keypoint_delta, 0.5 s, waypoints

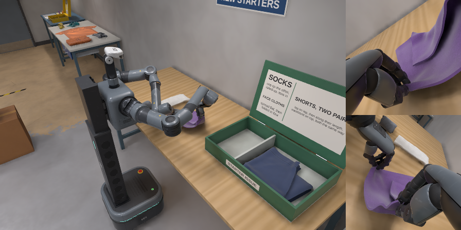R 126 931 1346, -1 100 0, -42 -1 91, 0, tips 15 35 123, 24 49 125, 6 47 125, -13 48 121. L -19 1021 1414, 6 99 10, -52 12 -84, 0, tips 17 -46 120, 25 -59 125, 6 -57 124, -13 -52 121. Base. Camera 1076, -3 56 83, 100 6 0

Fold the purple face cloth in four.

R498477502500500500503500501t508539479i498475487m500488493r500500500 L502456531494500493496501492t506471483i498524489m500512495r500500500 B500500500
